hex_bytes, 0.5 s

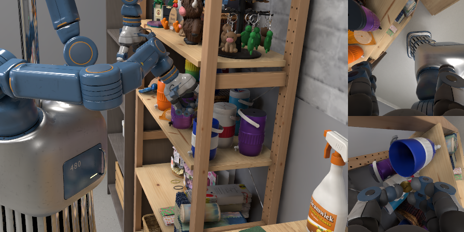R 87 436 1282, 66 75 2, -73 63 25, 9, tips 0 -16 107, 16 17 109, -15 13 109. L -127 330 1417, 0 100 0, -47 0 -88, 115, tips 0 72 116, 15 -71 117, -15 -71 117. Camera 590, 2 35 94, 100 -5 0

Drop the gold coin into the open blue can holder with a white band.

99063A8198DA875896F05800800800800800800800800800800800800800800800000800800800800800800800800800
